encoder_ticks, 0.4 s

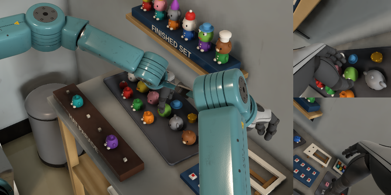R joints 95 54 -58 108 65 -91 46, 569 -274 250, 0 0 -100, 100 0 0, 96, tips 15 -12 123, 21 106 124, 4 106 125. L joints 101 6 -106 64 59 -83 106, 655 85 53, 0 0 -100, -76 -65 0, 48, tips 15 -15 125, 24 -78 126, 7 -79 126. Torso joints 215. Base. Camera 120 -591 832, 43 61 -66, 82 -57 0
3128,2665,1383,3271,2789,1011,2571,96,15,-12,123,21,106,124,4,106,125,3194,2114,844,2780,2718,1105,3249,48,15,-15,125,24,-78,126,7,-79,126,215,0,0,2048

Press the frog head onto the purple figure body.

3128,2665,1383,3271,2789,1011,2571,96,15,-12,123,21,106,124,4,106,125,3164,2107,837,2760,2696,1130,3252,20,15,-23,125,24,-68,126,7,-69,126,215,0,0,2048
